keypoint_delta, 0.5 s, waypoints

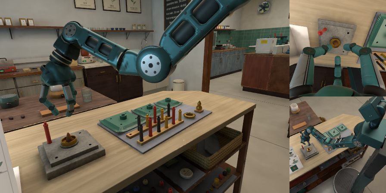R -273 205 530, -1 100 1, 96 1 29, 36, tips 0 -26 152, 23 13 152, -23 13 152. Base. Camera 360, -1 30 95, 100 4 0

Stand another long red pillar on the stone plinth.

R693512534497501497506500500t500501500i501500500m500500500 B500500500
